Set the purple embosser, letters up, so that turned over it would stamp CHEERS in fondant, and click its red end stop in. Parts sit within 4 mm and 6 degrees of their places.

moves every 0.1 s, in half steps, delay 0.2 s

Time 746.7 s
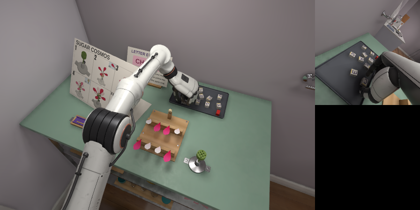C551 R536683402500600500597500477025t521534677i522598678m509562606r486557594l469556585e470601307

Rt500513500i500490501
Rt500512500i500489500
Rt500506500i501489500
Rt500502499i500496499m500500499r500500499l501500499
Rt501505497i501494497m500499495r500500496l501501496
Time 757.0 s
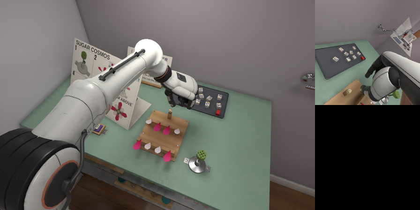C551 R527653372498600499600502505015t521541677i522592678m509562606r486557594l470556584e458564269

R606530535
R605534537
R600534537
R598536540
R591540541
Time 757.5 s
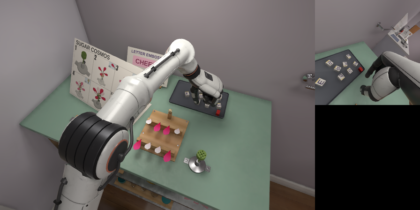C551 R555661382499600499600501497015t521541677i522592678m509562606r486557594l470556584e473579286

R582542541
R567542536
R551536528
R530528517
R513520509
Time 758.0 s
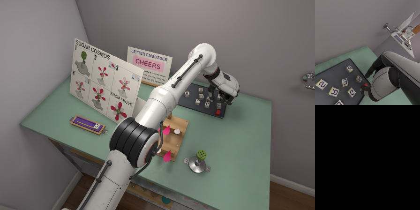C551 R576672393499600499600501497015t521541677i522592678m509562606r486557594l470556584e487603300

hold
hold
R499498497
hold
hold
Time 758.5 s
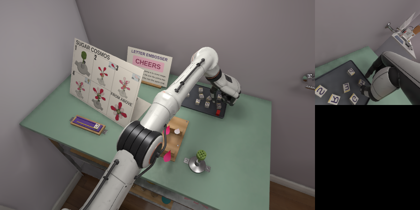C551 R579676395500600500600500497015t521541677i522592678m509562606r486557594l470556584e490611303

R501504498
R502512496
R502522496
R502526496
R499524497
